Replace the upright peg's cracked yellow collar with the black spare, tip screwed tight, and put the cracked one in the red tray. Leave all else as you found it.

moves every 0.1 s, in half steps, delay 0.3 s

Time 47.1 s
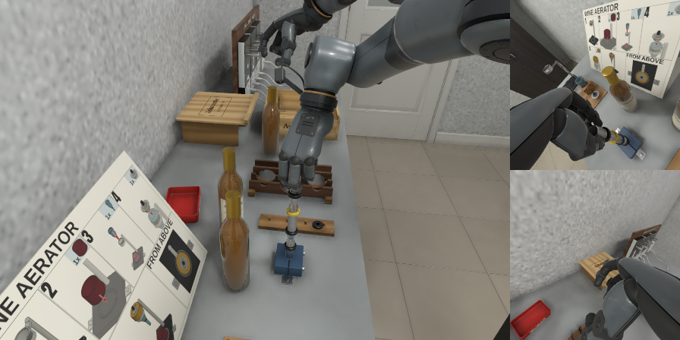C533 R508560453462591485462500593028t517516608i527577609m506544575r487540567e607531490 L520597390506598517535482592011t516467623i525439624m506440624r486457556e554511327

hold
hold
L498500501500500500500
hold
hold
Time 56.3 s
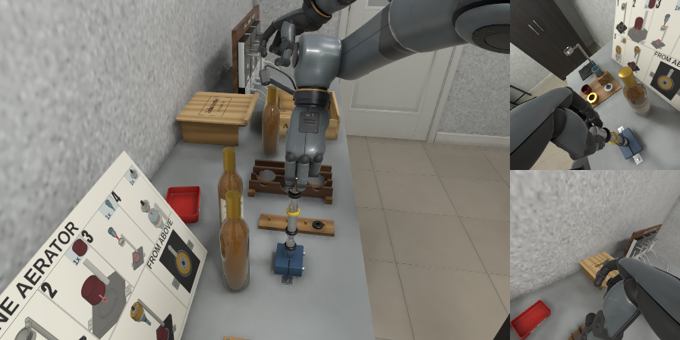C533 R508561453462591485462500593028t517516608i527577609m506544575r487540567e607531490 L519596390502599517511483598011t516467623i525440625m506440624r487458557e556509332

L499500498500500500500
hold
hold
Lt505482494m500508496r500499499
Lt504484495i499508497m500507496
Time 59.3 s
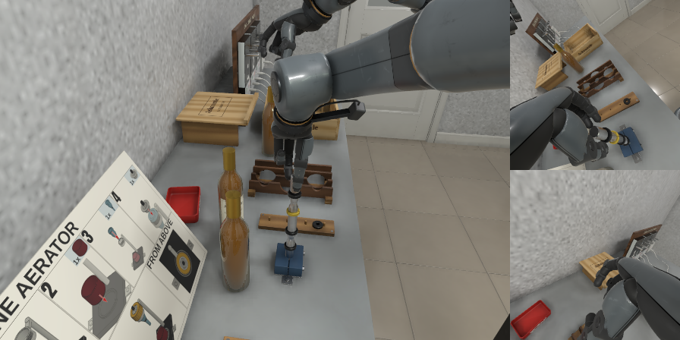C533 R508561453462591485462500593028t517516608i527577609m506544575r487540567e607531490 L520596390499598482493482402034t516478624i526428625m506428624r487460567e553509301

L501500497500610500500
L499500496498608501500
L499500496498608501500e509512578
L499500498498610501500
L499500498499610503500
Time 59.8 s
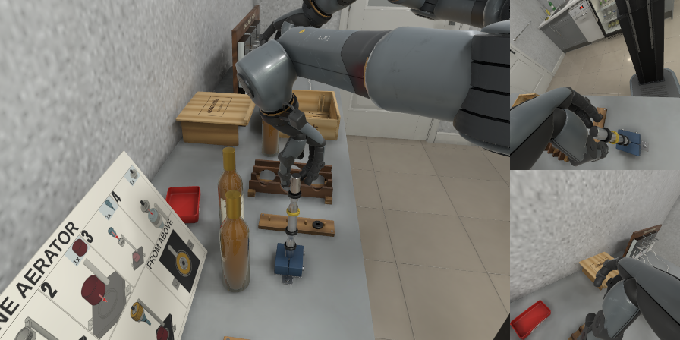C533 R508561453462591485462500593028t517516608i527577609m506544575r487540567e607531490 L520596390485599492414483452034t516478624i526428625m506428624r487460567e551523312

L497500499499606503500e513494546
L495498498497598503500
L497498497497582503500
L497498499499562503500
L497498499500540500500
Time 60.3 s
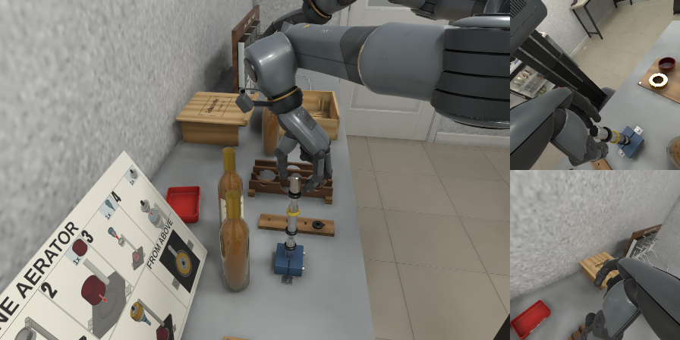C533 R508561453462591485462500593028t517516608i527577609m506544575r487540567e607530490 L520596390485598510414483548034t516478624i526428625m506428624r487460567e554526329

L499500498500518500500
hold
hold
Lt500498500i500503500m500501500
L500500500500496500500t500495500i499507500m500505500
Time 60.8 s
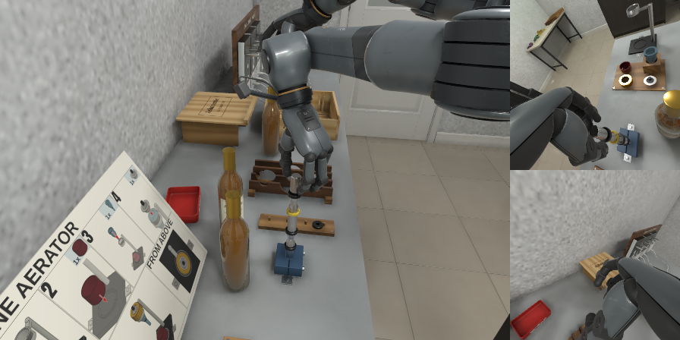C533 R508561453462591485462500593028t517516608i527577609m506544575r487540567e607531490 L520596390490598514441482579034t516478624i526428625m506428624r487460567e554525331

L500500500500494500500t500495500
Lt500495500i499507499m500505500
L500500500500496500500t500496500i499507499m500505500
L500500500500494500500t500496500i499506500m500505500
L500498500500492500500t500496500i500500501m500505500
L500498500500486500500t500495500i500499500m500505500
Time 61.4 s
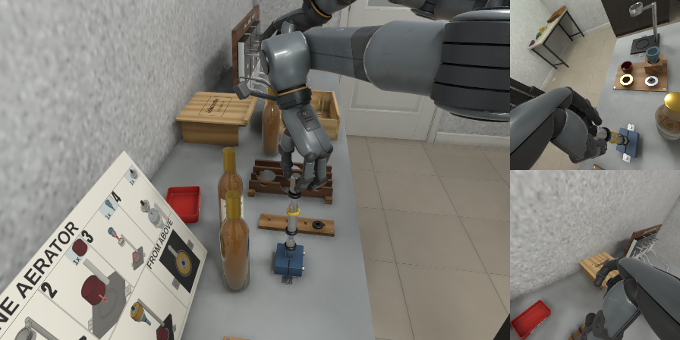C533 R508561453462591485462500593028t517516608i527577609m506544575r487540567e607531490 L519596390489598514439482577022t517473624i525435625m506433624r487460567e554525331

L503500501500474500500t500495500m500505500e500496500
L503502501500462500500t501496499i500506499m500502499
L500500500500442500500t501489496i499510497m500504497r500500498
L502500499500422500500t502483494i499512497m500507496r500500497
L501500502501406502500t502488496i499508498m500505498e491498465
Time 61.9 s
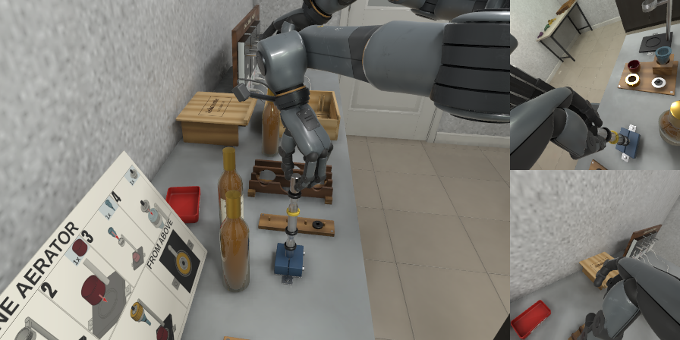C533 R508561453462591485462500593028t517516608i527577609m506544575r487540567e607531490 L520596390488598512429483568014t516469624i525437625m506439625r487460567e554525331

L501500502501398502500t503487496i499508497r500500497
L501500502502396499500t503486496i499510497m500505498r500500497e488492438
L501500502502396499500t503484494m500506497r500500497
L499500503500394500500t503483494i499511497m500507497r500500497e491484429
L499500503501394502500m500506497r500500497
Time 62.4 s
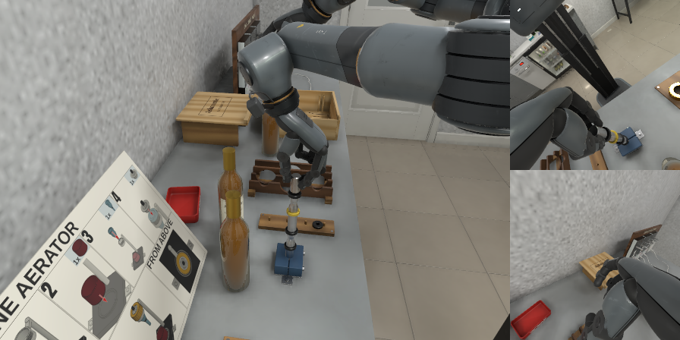C533 R508560453462591485462500593028t517516608i527577609m506544575r487540567e607531490 L520596390482598500402482500011t516467623i525439625m506440624r487460563e552526324

L499500503501394502500e501464434
L497500503503396501500i499510496r500499498
L496500501503400501500e508436465
L497500503500406500500e514412497
L497500503500414500500r500499499
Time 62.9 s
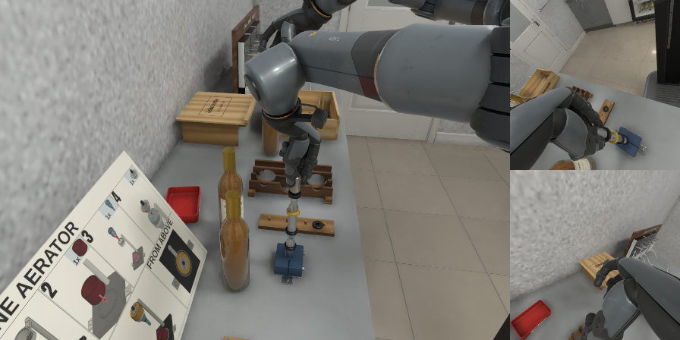C533 R508561453462591485462500593028t517516608i527577609m506544575r487540567e607531490 L520596390490598484448482417011t516467623i525440625m506440624r487460559e551520306

L496498501501424502500e521416533
L496498501503430501500
L496498501502432499500
L496500501500434500500t504484495i499509497m500504498r500499499e509480518
L496500501500432500500t504486496i499508498m500504499e495510493
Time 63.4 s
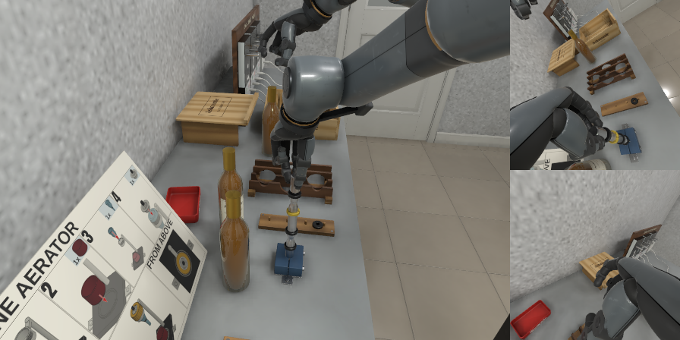C533 R508561453462591485462500593028t517516608i527577609m506544575r487540567e607531490 L520596390505598483528482406011t516468623i525440625m506440623r487458557e555499305

L496498501500424500500t504483494i499509497m500505498
L496500501500410500500t504482494i499510497
L496500501501398502500e500506534
L498498501501394502500e503502548
L498498501500394500500
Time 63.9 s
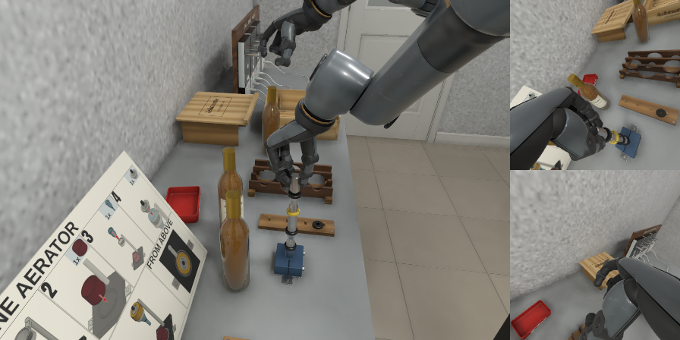C533 R508560453462591485462500593028t517516608i527577609m506544575r487540567e607531490 L520596390515598489580482443011t516468623i525440625m506441624r486457556e557493310

L498500501500392500500e504512558
L497500499500392500500
L500498500500394500500e505524554
L500500500501398497500
L502502499501404497500e502530542
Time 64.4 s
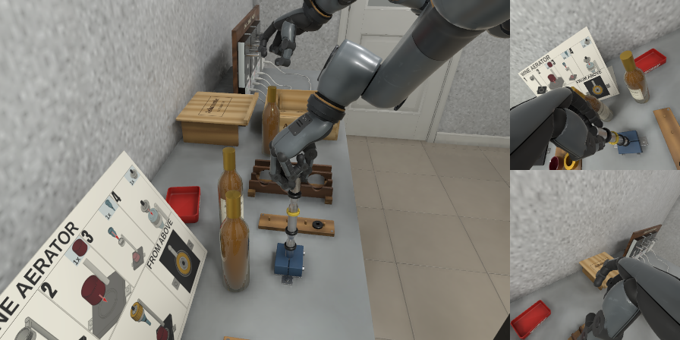C533 R508560453462591485462500593028t517516608i527577609m506544575r487540567e607531490 L520596390515599508588483545011t516468623i525441625m506441624r486457556e557497325

L503500501499418498500
L503500501499440498500
L503500501501462497500
L503502501502482499500
hold
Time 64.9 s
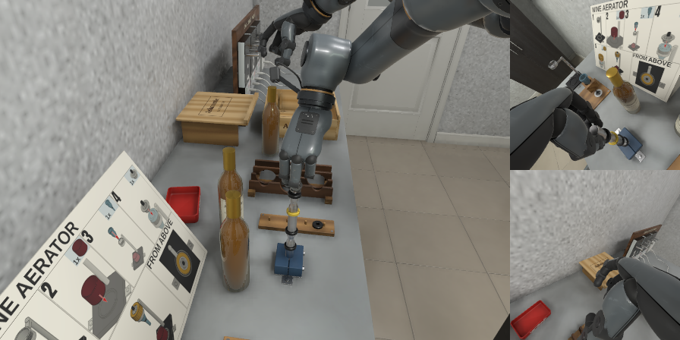C533 R508560453462591485462500593028t517516608i527577609m506544575r487540567e607530490 L519596390505598517528483594011t516467623i525440625m506440624r486457556e558502334

hold
Lt504486495m500505498
L501498502499500498500t504489497i499509497m500503499
L501494502t503488497m500504499
L501490502t503489497m500503499
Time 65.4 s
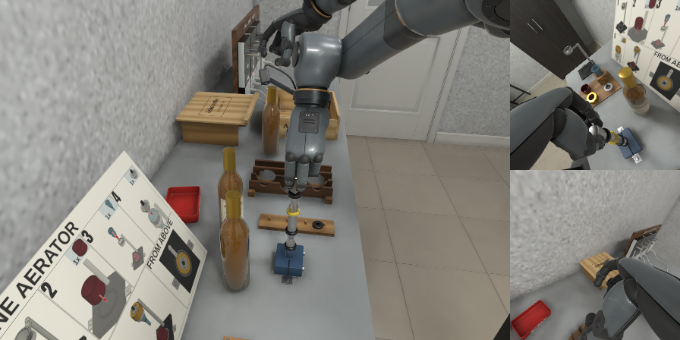C533 R508561453462591485462500593028t517516608i527577609m506544575r487540567e607531490 L519596390501598518511482598011t516467623i525440625m506440624r486457556e558504335

L501488502
L500488500t502488496
L500490500
Lt502489497
hold
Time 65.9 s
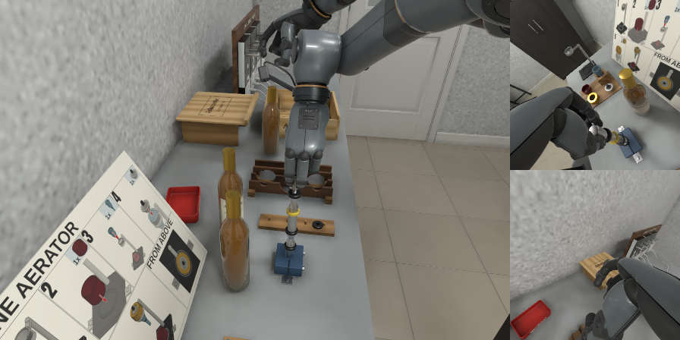C533 R508561453462591485462500593028t517516608i527577609m506544575r487540567e607531490 L519595390502598517511483598011t517467623i525439625m506440624r486457556e558504335

hold
L501488497
L501474497
L498456494e506472493
L493444488
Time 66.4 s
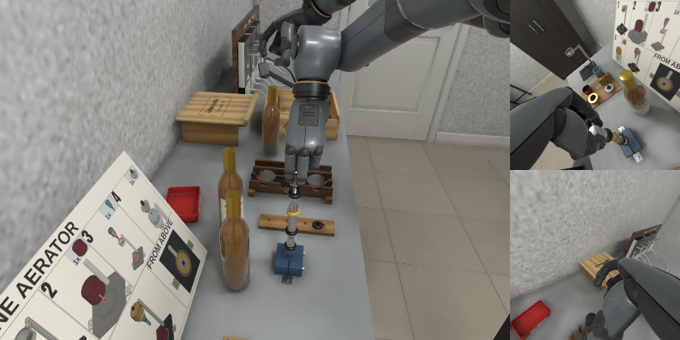C533 R508561453462591485462500593028t517516608i527577609m506544575r487540567e607531490 L519593390502598517511483598011t517467623i525439625m506440624r486457556e558503335

L484436474
R501500497 L477434460
R502504487 L466438442
R505508473 L457444430
R508516452 L454444425e504470447
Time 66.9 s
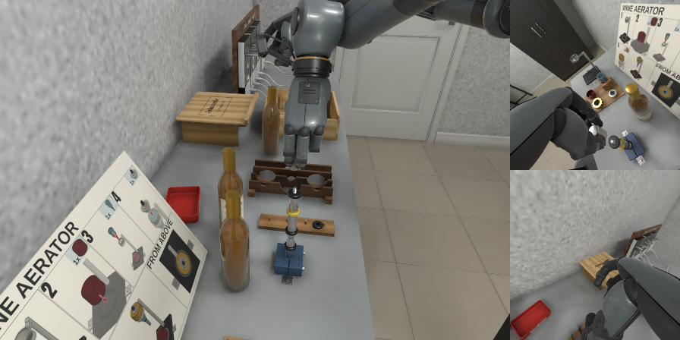C533 R508561453462591485462500593028t517516608i527577609m506544575r487540567e607531490 L518581387502598517511482598011t517467623i525439625m506440624r486457556e559496330

R512526434 L455446425e507472450
R517532417 L456446427e508478452
R519536408e444534476 L456448427e507484455
R518536404e437512472 L453452424e508486457
R519536406e433498469 L453464424t501489496e505492462
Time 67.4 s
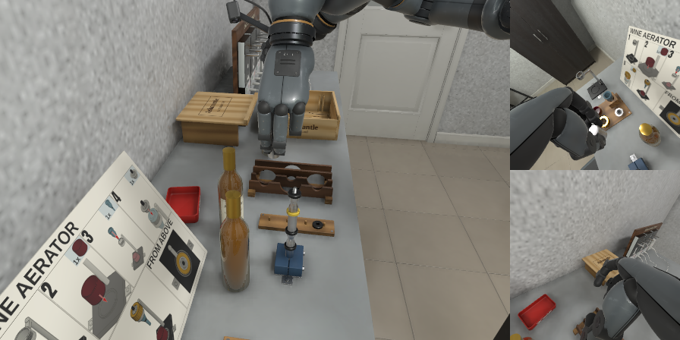C533 R510564444462591485462500593028t517516608i527577609m506544575r487540567e602535488 L506565369502598518511482598011t517467623i525439625m506440624r486457556e560487316

R521536405e432498465 L461498433
R521536405e426496455 L471532449
R519538408e426494448 L483540472t502489497
R518540410e426494438 L493530492m500503499
R520546414e431494434 L501516502
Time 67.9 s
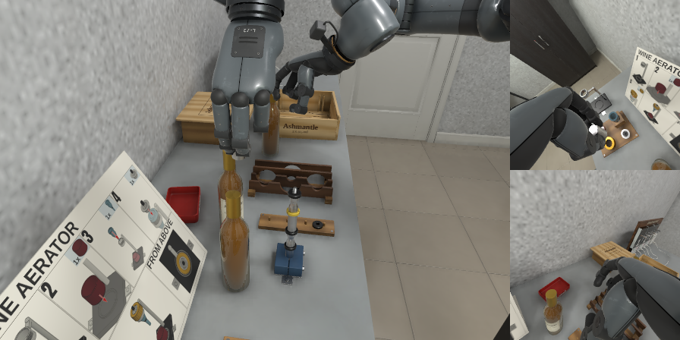C533 R516574418461591485462499593028t517516608i527577609m506544575r487540567e585539479 L494555349502598518511482598011t517467623i525439625m506440624r486457556e561485305

R518556421e438490435
R513562438e453494441
R509564456e466496455
R507550478e482498475
R502532495e493500488
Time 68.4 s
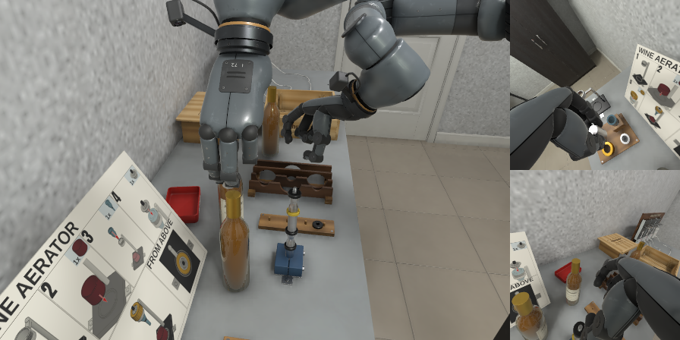C533 R520587393461591485463499593028t517516608i527577609m506544575r487540567e565537462 L492562346502598517511482598011t516467623i525439625m506440624r486457556e560488303

R501516502e499500496
Re499498498
hold
hold
R499506503
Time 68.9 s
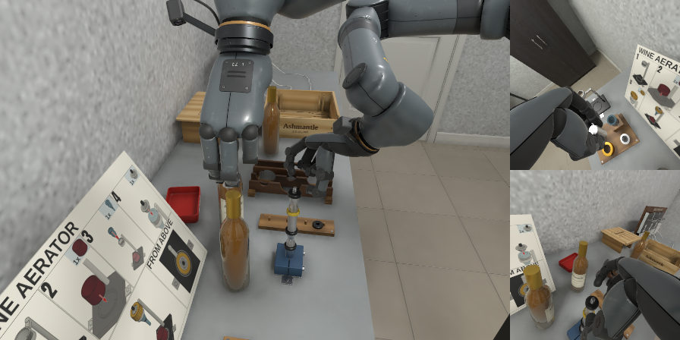C533 R522599388462591485462499593028t517516608i527577609m506544575r487540567e560536455 L492562346502598517511482598011t516467623i525439625m506440624r486457556e560488303

R496514508e500494500
R494522513e497484499
R494526513e496478499
R493528511e496482499
R495528508e497494499
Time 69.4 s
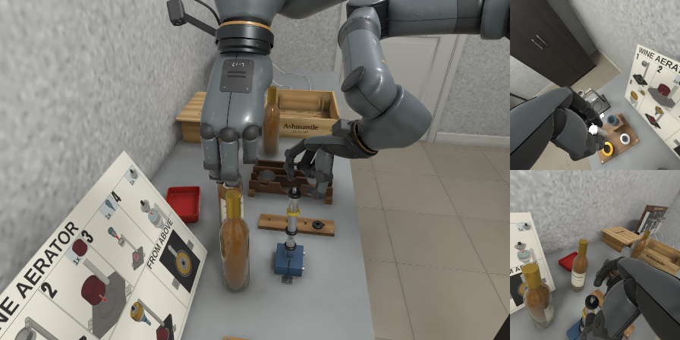C533 R521601389462591485462500593028t517516608i527577609m506544575r487540567e560535456 L492562346502598517511482598011t516467623i525439625m506440624r486457556e560488303

R498524505
R501520502
R501510502
hold
hold
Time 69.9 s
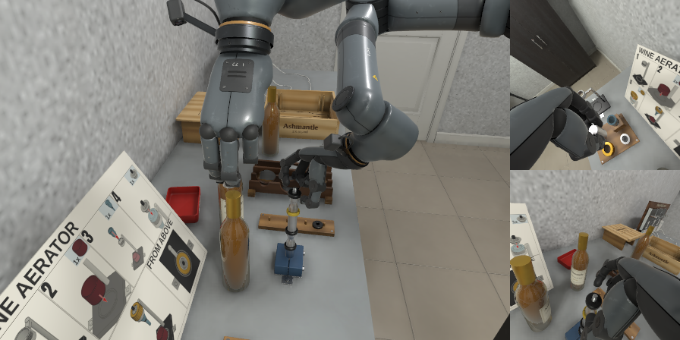C533 R520608391462591485462500593028t517516608i527577609m506544575r487540567e559533455 L492562345502598517511482598011t516467623i525439625m506440624r486457556e560488303

hold
Rt500505500i499495500
hold
Rt500505500i499495500
Ri499495500
Rt500502500i499495500
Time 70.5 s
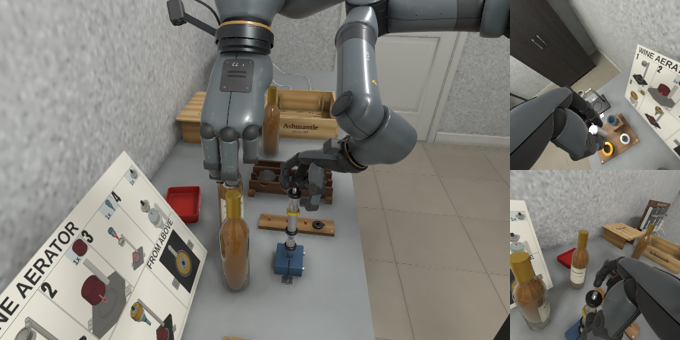C533 R520609391462591485462500593024t517518608i526574609m506544575r487540567e559534455 L492562346502598517511482598011t516467623i525439625m506440624r486457556e560488303

Rt500502500i500495500
Rt500503500i500495500
Rt500503500i500495500
Rt500503500i500495500
Rt500500499i500499499
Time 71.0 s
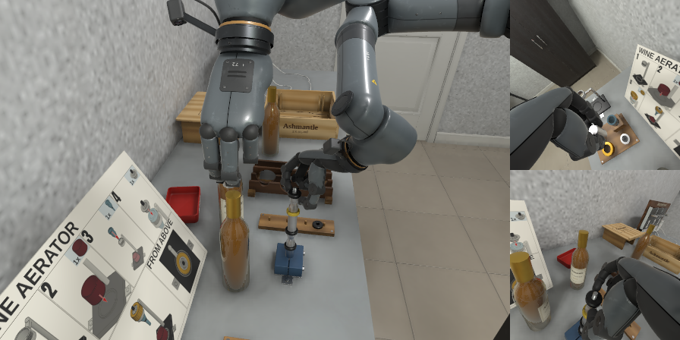C533 R520609391462591485462500593016t517523608i526566609m506544575r487540567e559534455 L492562346502598517511482598011t516467623i525439625m506440624r486457556e560488303

Rt500502498i500498498m500500498r500500499
Rt501505498i500496497m500500497r500500497
Ri500495498m500500497
Rt501505499i500494498m500500497r500500497 Lt502490497i499510496
Rm500500497r500500497
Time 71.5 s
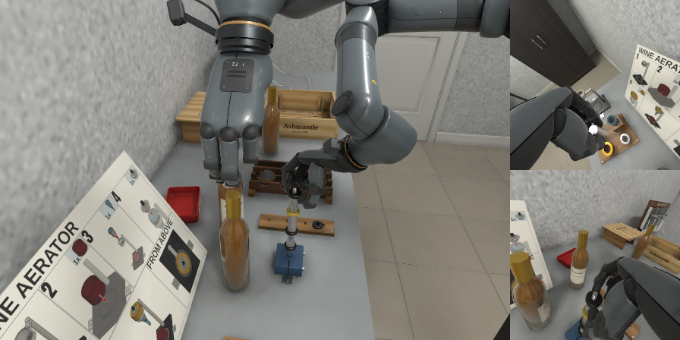C533 R520609391462591485462500593012t517525607i525563608m506544574r487540566e559534455 L492562346502598517511482598011t516467623i525439625m506440624r486457556e560488303

Rt500505498i499493498m500500497r500500497
Rm500500497r500500497
hold
Rt501504498m500500497r500501497
R500492500
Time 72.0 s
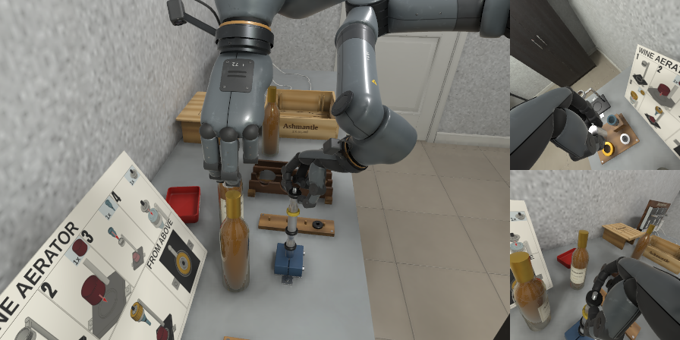C533 R520609391462591485462500593010t517527608i525563609m506544569r487540561e559534455 L492562346502598517511482598011t516467623i525440625m506440624r486457556e560488303

R500480500m500500497r500501498
R500466500
R501452502
R502454518m500501499r500501499
R502468546500502500500
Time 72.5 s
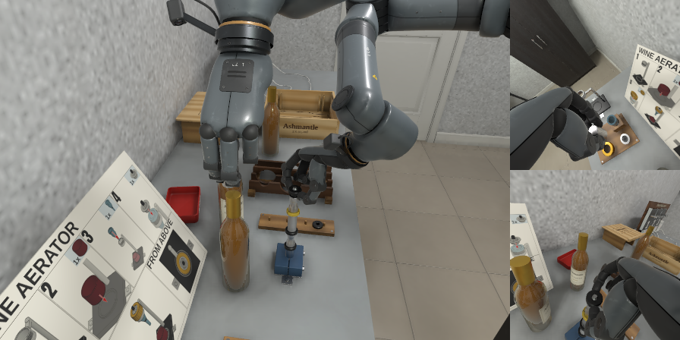C533 R520606391462591485462500593010t516527607i525563609m506544565r487541558e559533455 L492562346502598517511482598011t516467623i525440625m506440624r486457556e560488303

R504498569500504500500
R504534580500506500500
R503566573500508500500
R503586554500508500500
R502594540500506500500
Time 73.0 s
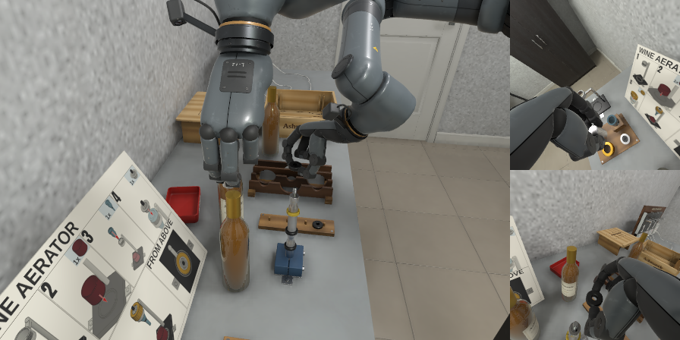C533 R520600402461591486464500593011t517527607i525563609m506545564r487542557e565526464 L492562345502598518511482598011t516467623i525440625m506440624r486457556e560488303

R502598535500506500500
R502600535500506500500
R502600535500506500500
R502594533501506502500
R502588529501504502500
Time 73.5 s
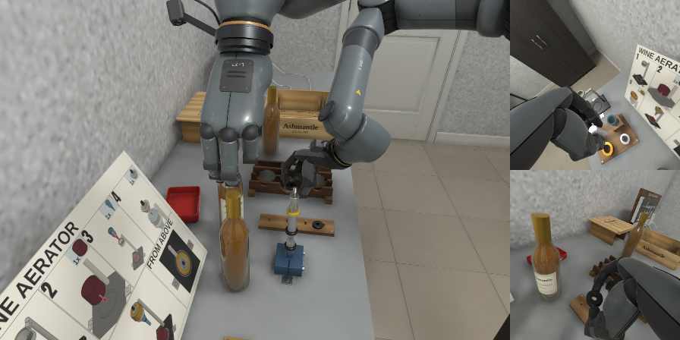C533 R521625416461591488470500596011t517527607i525563609m506545564r486542557e570535469 L492562345502598517511482598011t516467623i525440625m506440624r486457556e560488303

R502570518500502500500
R503546508
R501524502
R500508500
hold
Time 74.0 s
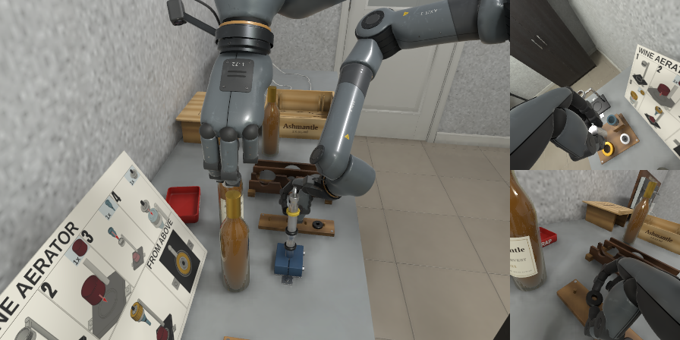C533 R521648424460591490474500597011t517527607i525563609m506545564r486542557e571547466 L492562346502598517511482598011t516467623i525440625m506440624r486457556e560488303

hold
hold
R500502500
R500506500496502501500t502504499r500501500
R500510500494502502500
R500510500494500502500
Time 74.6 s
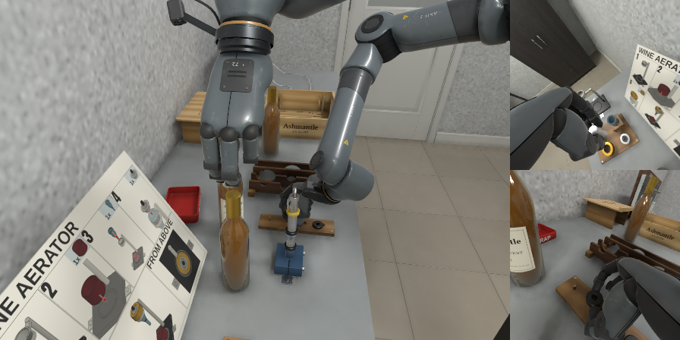C533 R521650424460591490474500597011t517527607i525563609m506545564r486542557e571549465 L492562346502598517511482598011t516467623i525440625m506440624r486457556e560488303

R502510499
R500510500
R500512500
R500500500
hold
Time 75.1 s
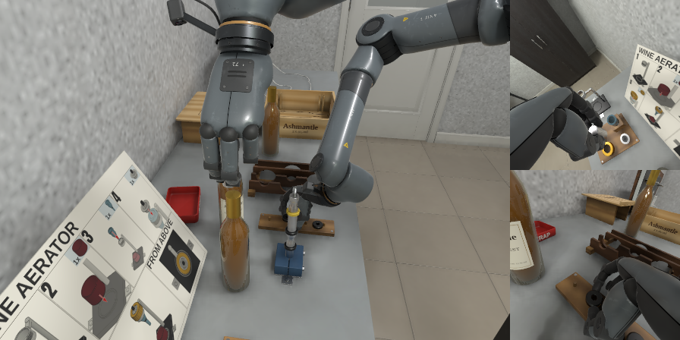C533 R521653424459590486474503597011t517527608i525563609m506545564r486543557e572550465 L492562346502598517511482598011t516467623i525440625m506440624r486457556e560488303

hold
hold
hold
hold
Rt501503499i500494497
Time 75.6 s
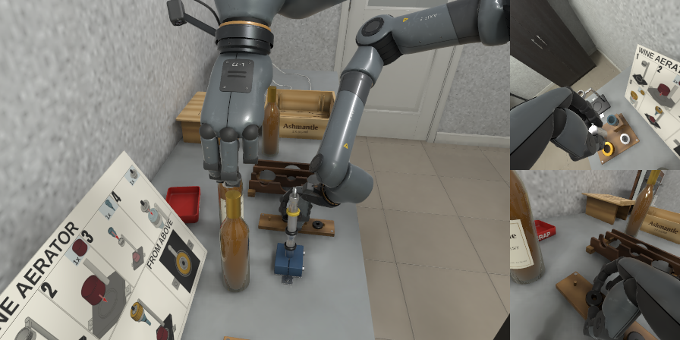C533 R521653423459590486474503597011t518527608i525563609m506545564r486543557e572551465 L492562346502598517511482598011t516467623i525440625m506440624r486457556e560488303

Rt500501499i500498499
Rt500499500i500501500
Ri500501500
Rt500498500i500501500
Rt500497500i500502500
Rt500494502i501506500m500500501r500500501
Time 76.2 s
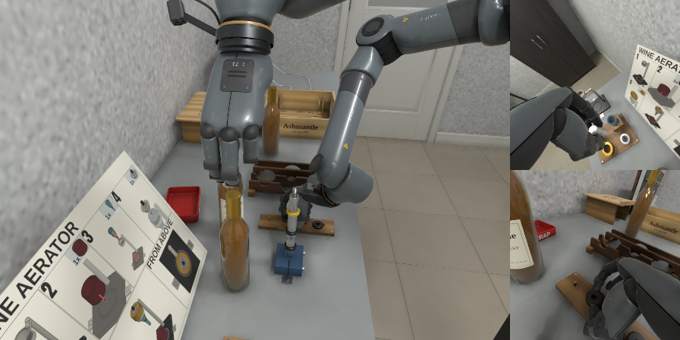C533 R521653424459590486474503597012t518526608i526565609m506545564r486543557e572551465 L492562346502598517511482598011t516467623i525440625m506440624r486457556e560488303

Rt500490501i501509499m500499505r500499505
Ri501506500m500498507r500497507
Rt499493499m500499508r500498507
R500500500m500500506
R500492500t499498499r500500503
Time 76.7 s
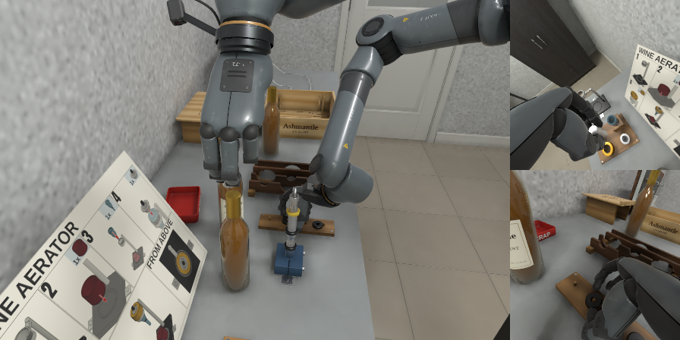C533 R521653424459590487474503597021t518521608i526571609m506545565r486543558e572551465 L492562346502598517511482598011t516467623i525440625m506440624r486457556e560488303

R500482500t500501499m500500502
R500468500t500503500
R500458500t500504500
R500462500
R500474500
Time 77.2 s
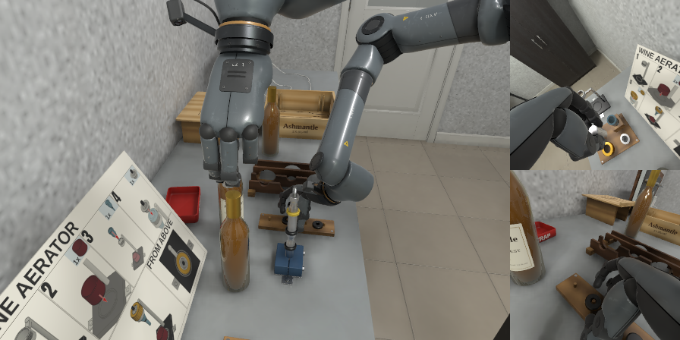C533 R521651424459590486474503597027t517515608i526574609m506544574r487541566e572549465 L492562346502598517511482598011t516467623i525440625m506440624r486457556e560488303

R500488500
R500496500
hold
hold
hold
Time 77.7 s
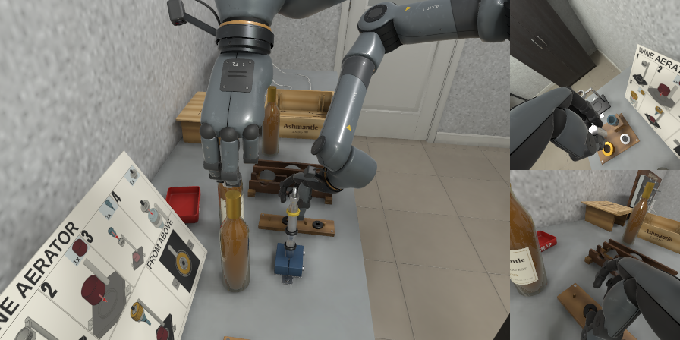C533 R521643424459590487474503597024t517519608i526574609m506544574r487541566e572544468 L492562346502598517511482598011t516467623i525440625m506440624r486457556e560488303

Rt500499503i500503504m500500504
Rt500492510i501512512m500503519
Rt500480515i502524515m500524541
Rt500472511i502526509m500548543
Ri501515502m500558528
Ri501507498m500536509
Rt500495499m500520500
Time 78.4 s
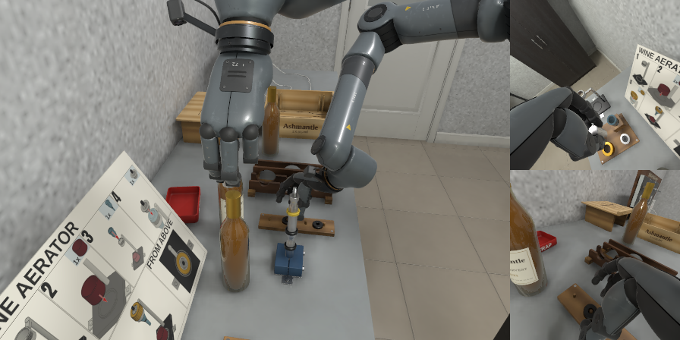C533 R521643424459590487474503597053t517505622i528595625m506555607r487541566e572544468 L492562346502598517511482598011t516467623i525440625m506440624r486457556e560488303

hold
hold
hold
R501488496500498500500t500507502i499492501m500496500
R500474489501496497500t500512502i499486501m500491500
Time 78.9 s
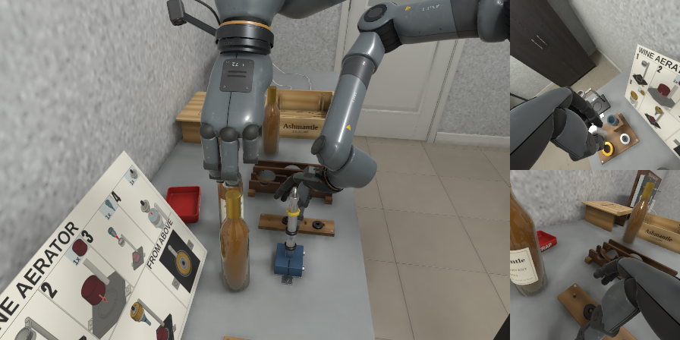C533 R521643424459590487474503597096t517487622i529606623m506606625r487541566e572544468 L492562346502598517511482598011t516467623i525440625m506440624r486457556e560488303

R499450479502494495500t500514502i499485501m500488500
R499428473504494494500i499487500m500488500
R498414467505490492500t500506500i499487500m500488500
R497408463505488492500i499488500m500488500
R497404463505488492500t500503498i499488500m500488500
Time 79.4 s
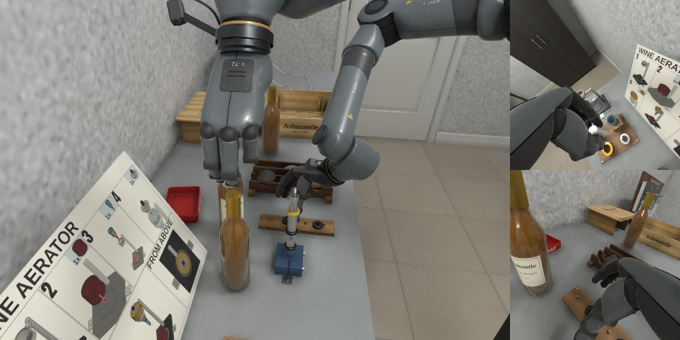C533 R521635420462591486471502596078t517499624i528591625m506596624r487541566e572541469 L492562346502598517511482598011t516467623i525440625m506440624r486457556e560488303

R499404462505490490500t500508499i500495500m500488500
R496406455505490490500t500511500i500495500m500489500
R496414444505488492500t500512500i500497500m500495500
R497428429505488492500t500512500m500496500
R496448420505488490500t500502500i500498500
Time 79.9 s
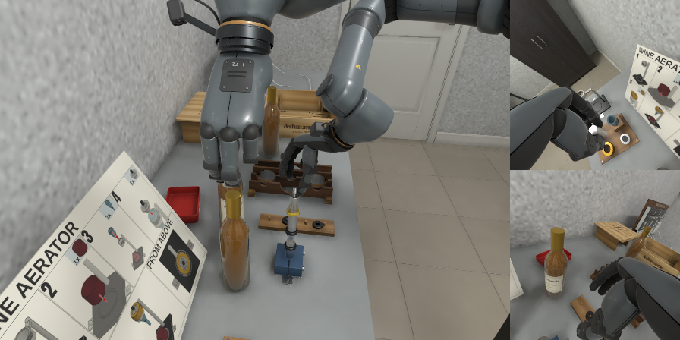C533 R521609410471595487462500592051t517508624i526575625m506577625r487541566e570529469 L492562346502598517511482598011t516467623i525440625m506440624r486457556e560488303

R496484431504490492500t499500500i500499500
R497518452502494495500t500499500
R498542477t500505500i500499500m500498500
R501550496t500503500i500501500m500501500
R501544502t500503500i500499500m500499500
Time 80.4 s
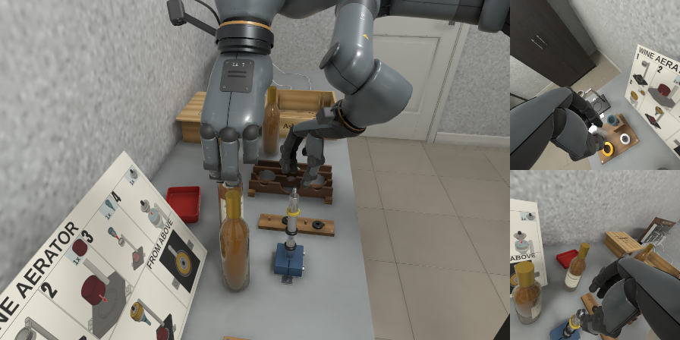C533 R520596392479597489452500588037t517517624i526571625m506572625r487541566e561524458 L492562345502598517511482598011t516467623i525440625m506440624r486457556e560488303

R503532501i500501500m500501500
R500516500
Lt503490498
hold
hold
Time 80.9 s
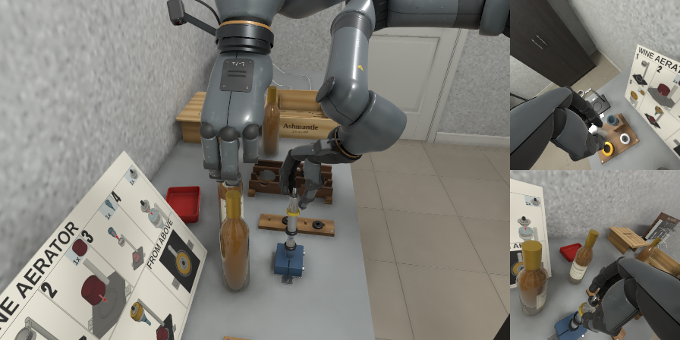C533 R520607390480597489452500588034t517521624i526571625m506571625r487541566e558530454 L492562346502598517511483598011t516467623i525440625m506440624r486457556e560488303

Rt500503500i500497500m500497500
Rt500505500i500495500m500495500
Rt500505500m500495500
Rt500505500i500495500m500495500
Rt500504500i500495500m500495500
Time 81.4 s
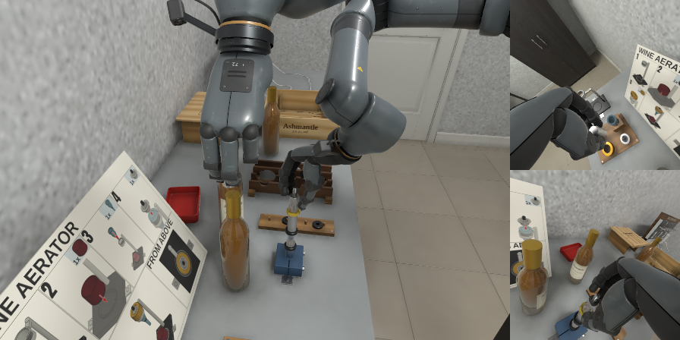C533 R520607390480597489452500588031t517523624i526571625m506570625r487541566e558530454 L492562346502598517511482598011t517468624i525440625m506440624r486457556e560488303

Rt500504500i500495500m500495500
Rt500504500i500495500m500495500
Rt500505500i500495500m500495500
Rt500505500i500495500m500495500
Rt500501499i500499499m500499499
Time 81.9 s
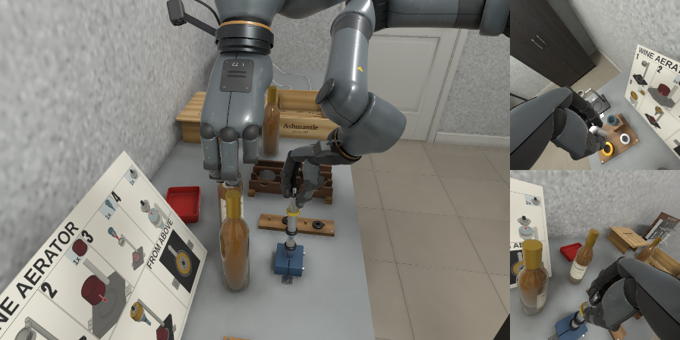C533 R520607390480597489452500588016t517530624i525563625m506562625r487541566e558530454 L492562346502598517511482598011t517468624i525440625m506440624r486457556e560488303

Rt501507497i500496498m500497498r500500499
Rt501514495i499493497m500495497r500500497
Rt502517495i499491498m500493497
Ri499491497r500500497 Lt502489497
Rm500493497r500500497
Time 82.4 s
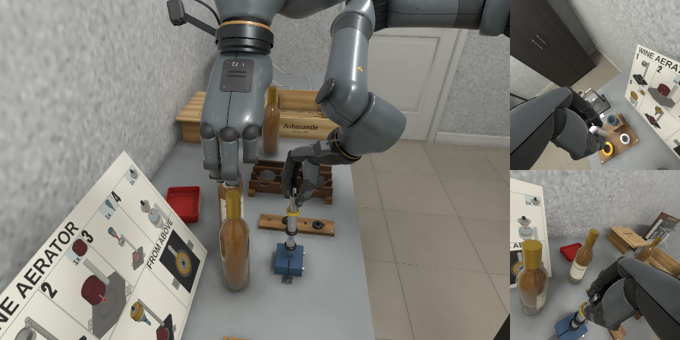C533 R520607390480597489452500588011t517532623i525561624m506559624r487541566e558530454 L492562346502598517511482598011t517468624i525440625m506440624r486457556e560488303

hold
Rr500500497
R500498500
R502486499r500501497
R502472499
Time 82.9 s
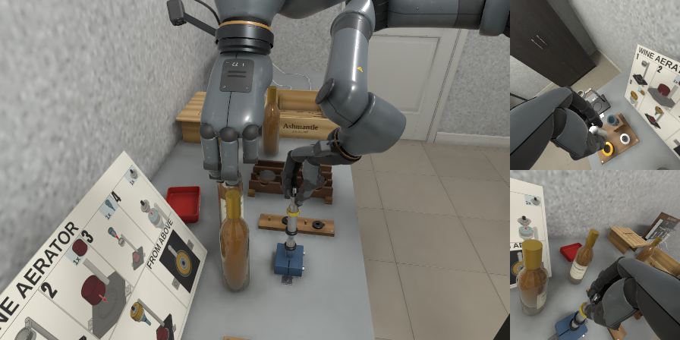C533 R520607390480597489452500588009t517534623i525560624m506559624r487541561e558530454 L492562346502598517511482598011t517468624i525440625m506440624r486457556e560488303

R500456500
R500444500r500501498
R502440499
R501442502
R498450511
